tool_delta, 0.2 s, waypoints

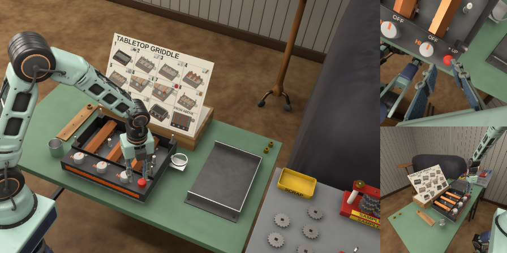R -92 1106 884, 0 100 0, 93 0 36, 36. Base. Camera 1241, 5 70 71, 100 -8 0

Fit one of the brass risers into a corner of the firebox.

R498480491500500500500
